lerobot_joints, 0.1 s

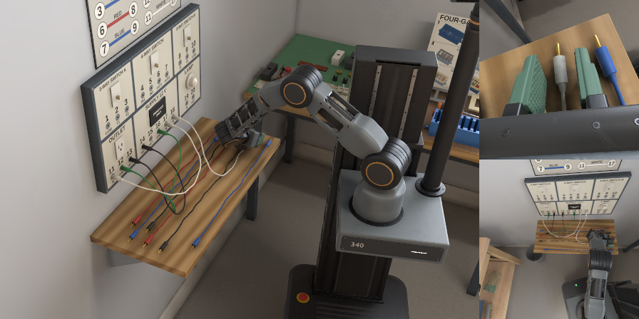R joints 111 53 90 -64 69 -40, -260 -394 22, -74 40 -54, 48 88 0, 32. Torso joints 466. Base. Camera 1388 -236 1213, -78 -10 -62, -15 99 3
{"j1.pos": 111.1, "j2.pos": 53.1, "j3.pos": 89.7, "j4.pos": -63.8, "j5.pos": 68.9, "j6.pos": -40.0, "grip.pos": 34, "t1.pos": 466.0, "forward.pos": 0.0, "left.pos": 0.0, "turn_left.pos": 0.0}

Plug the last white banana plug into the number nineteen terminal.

{"j1.pos": 111.1, "j2.pos": 53.5, "j3.pos": 89.5, "j4.pos": -63.8, "j5.pos": 68.9, "j6.pos": -39.8, "grip.pos": 0, "t1.pos": 465.6, "forward.pos": 0.0, "left.pos": 0.0, "turn_left.pos": 0.0}
